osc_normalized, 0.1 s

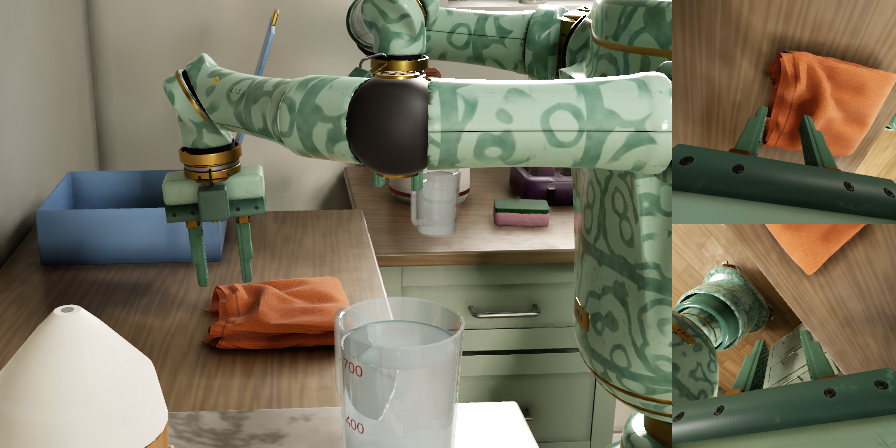R 373 -99 149, 0 0 -100, 91 -42 0, 40. L 584 7 67, -7 -1 -100, -100 -3 7, 40. Base. Camera 485 1054 460, -3 -95 -31, -100 3 0

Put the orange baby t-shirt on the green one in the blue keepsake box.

[0.000, 0.000, 0.000, 0.000, 0.000, 0.000, 0.28, -0.024, 0.057, 0.000, 0.000, -0.002, 0.026, 0.28, 0.020, -0.006, -0.019]
